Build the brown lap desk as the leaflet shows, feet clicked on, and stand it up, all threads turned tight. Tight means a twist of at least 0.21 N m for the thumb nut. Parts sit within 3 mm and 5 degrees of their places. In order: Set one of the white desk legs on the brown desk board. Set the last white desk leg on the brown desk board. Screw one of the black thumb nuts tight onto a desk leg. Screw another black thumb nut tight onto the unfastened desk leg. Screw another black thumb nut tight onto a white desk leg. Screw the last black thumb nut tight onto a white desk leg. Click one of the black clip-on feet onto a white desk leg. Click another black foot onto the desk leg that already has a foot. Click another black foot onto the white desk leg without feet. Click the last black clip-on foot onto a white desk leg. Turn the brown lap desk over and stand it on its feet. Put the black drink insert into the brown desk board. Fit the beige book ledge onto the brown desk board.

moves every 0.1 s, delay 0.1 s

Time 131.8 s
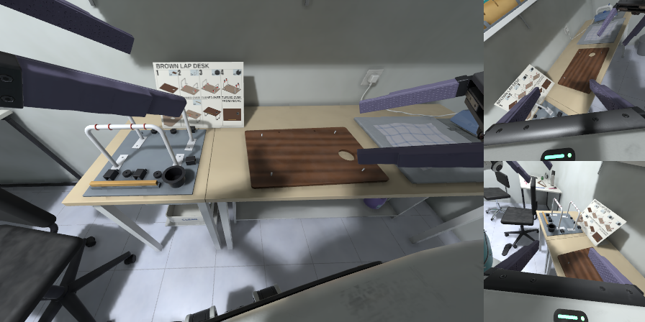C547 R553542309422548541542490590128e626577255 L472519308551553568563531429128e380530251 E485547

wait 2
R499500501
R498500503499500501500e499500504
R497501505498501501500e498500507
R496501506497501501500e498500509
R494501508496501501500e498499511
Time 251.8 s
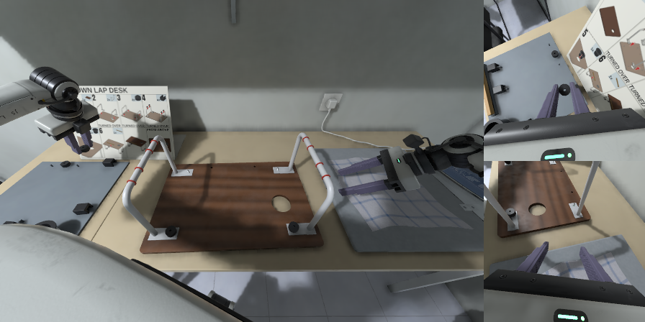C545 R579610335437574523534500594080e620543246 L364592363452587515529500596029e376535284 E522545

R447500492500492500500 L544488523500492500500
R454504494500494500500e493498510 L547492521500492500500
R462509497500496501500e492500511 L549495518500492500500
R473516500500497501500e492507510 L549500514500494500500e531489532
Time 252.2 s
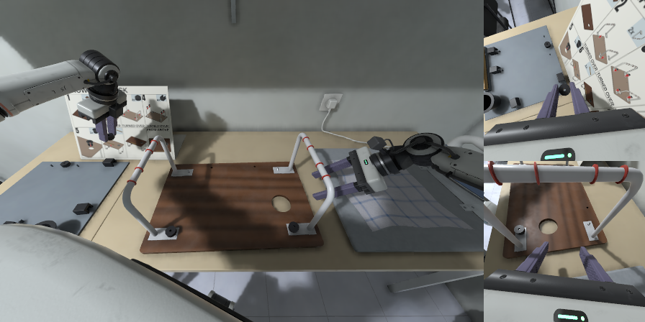C545 R558611331436575516524500597080e617542250 L384588373450586508516500599029e388530301 E522545

R482519502 L550505512500495499500
R492515501500500500500 L550509509
R498510500 L550513505500498500500
R500507500 L550515503
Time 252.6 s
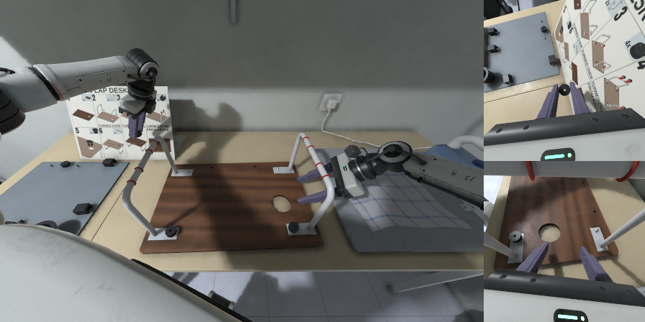C545 R551618332435574515522500597080e615546252 L406590377450587505510500600029e402528312 E522545

R500507500 L550518501500499499500
R500507500 L548519499500498499500
R500507500 L548519496
L548519492500499500500
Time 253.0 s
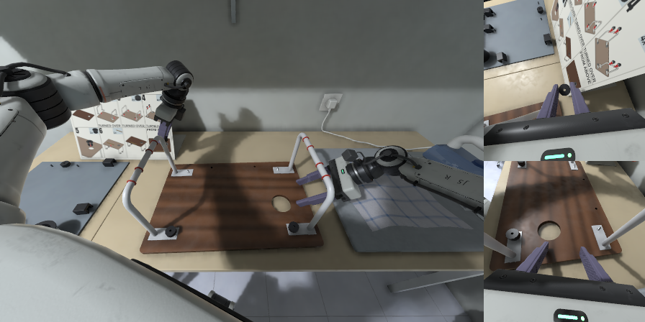C545 R551620332435574515522500597081e614547253 L428598378450587503507500600029e415531319 E522545

L545518486500499500500
L534514473
L522509463e494501498
L509510464e488500496
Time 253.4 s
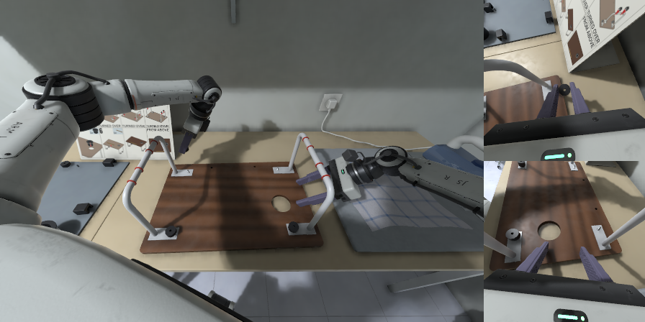C545 R551620332434574515522500597081e614547253 L445604370450586503506500600029e421534322 E522545

L501514470
R500506500 L498520483499499500500
L499523495
L500515500
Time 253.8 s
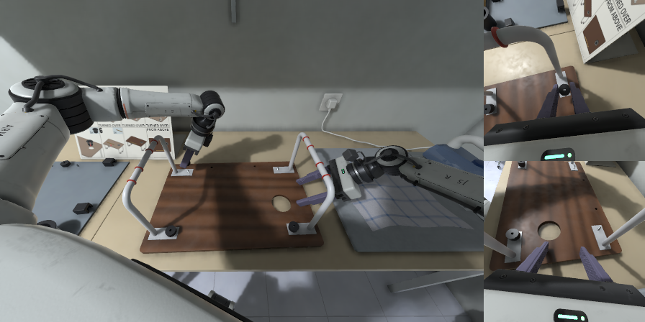C545 R551620332434574515522500597081e614547253 L447610358450587503506499600029e417535320 E522545

L500505500
hold
hold
hold
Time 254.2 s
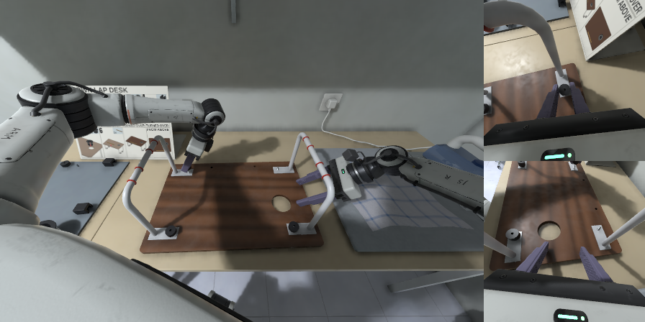C545 R551620332434574515522500597081e614547253 L447614358450587503506500600029e417537320 E522545

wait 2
L499503501
L499505500
L499507500
L500507500
L500507500
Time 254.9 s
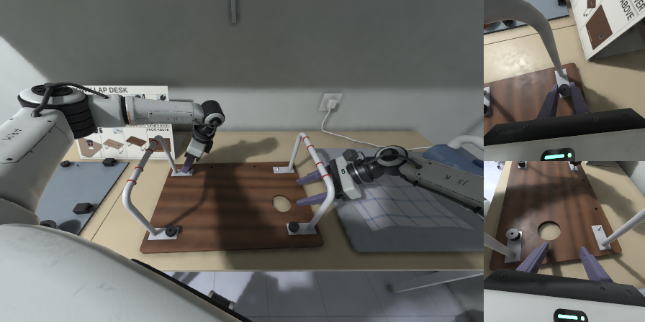C545 R551620332434574515522500597081e614547253 L447616358450587503506500600029e417537320 E522545

L500507500
L500505501
hold
hold
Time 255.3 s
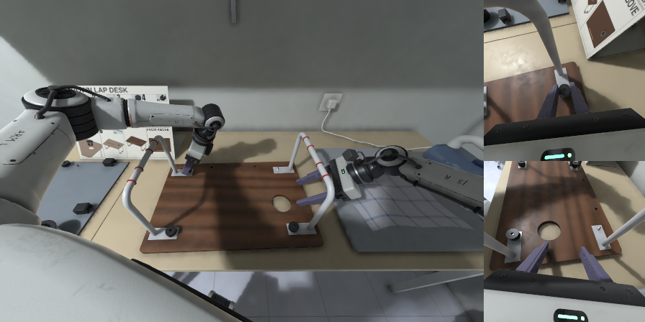C544 R551620332434574515522500597081e614547253 L446618358450586503505500600029e417538321 E522545

L501503500500499500510
L501503500500499500504
L506502502
L515501504
L510501506500501499500
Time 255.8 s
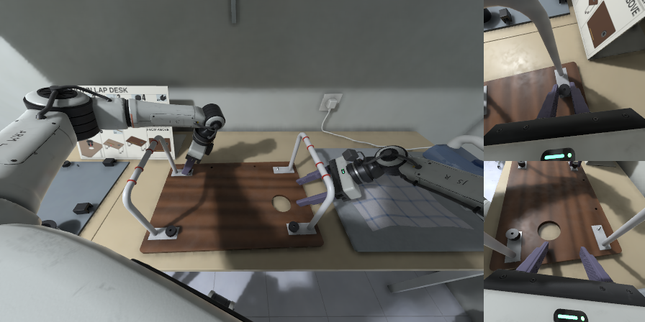C544 R551620332434574515522500597081e615547253 L448618358450586502505500600038e421539322 E522545

L482500504
L471500502
L482500496
L505500492
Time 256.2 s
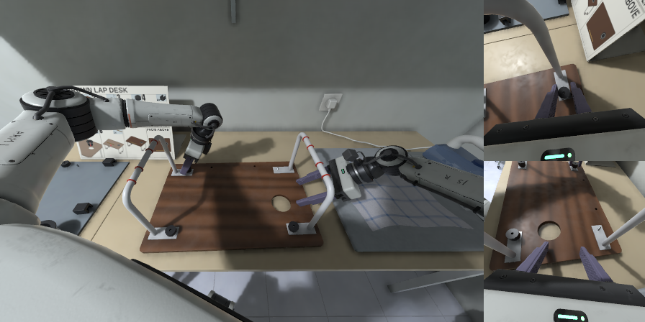C545 R551620332434574515522500597080e615547253 L443618358450587502505500600033e414538319 E522545

L526500495500500500500
L531501498
L518500505
L495500509
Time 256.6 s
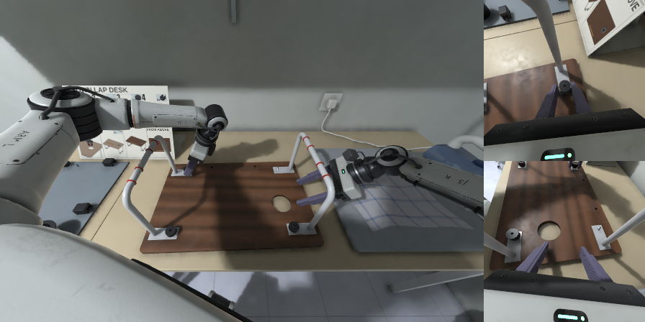C545 R551620332434574515522500597080e614547253 L451618357450587503505500600033e421539322 E522545

L474501507e482495494
L470501502
L483501495
L504501492
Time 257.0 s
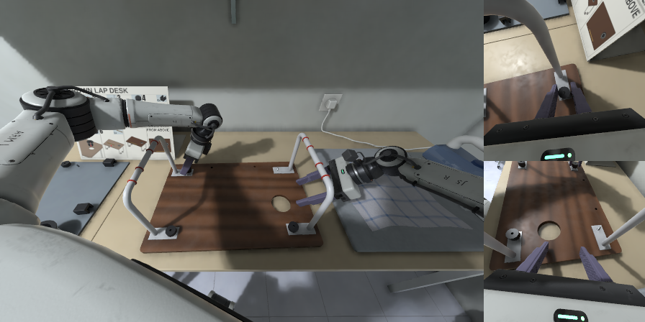C545 R551620332434574515522500597080e614548253 L443619358450587502505500600033e414538319 E522545

L526500495
L531500498
L518500505
L496500508
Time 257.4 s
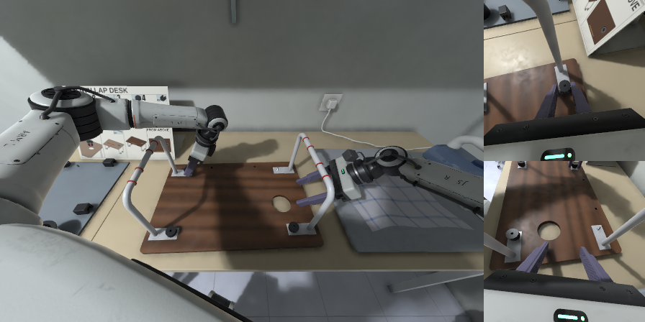C545 R551620332434574515522500597080e614548253 L451618357450587503505500600033e421539322 E522545

L475501507
L470501502
L482501496
L504501492
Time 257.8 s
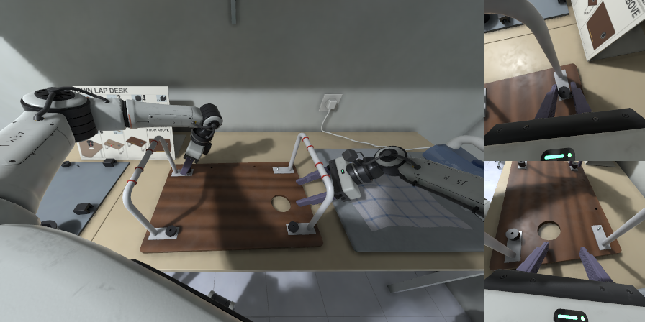C545 R551620332434574515522500597080e614548253 L443619358450587502505500600033e414539319 E522545

L526500495
L531500499
L518500505
L496500508
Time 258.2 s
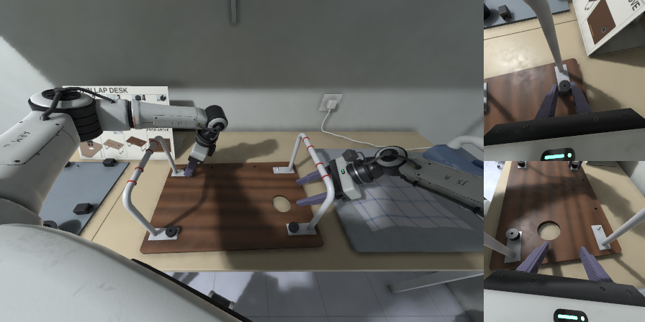C545 R551620332434574515522500597080e614547253 L450619357450587503505500600033e420539321 E522545

L475501506
L470501502e477495492
L482501496
L504501492
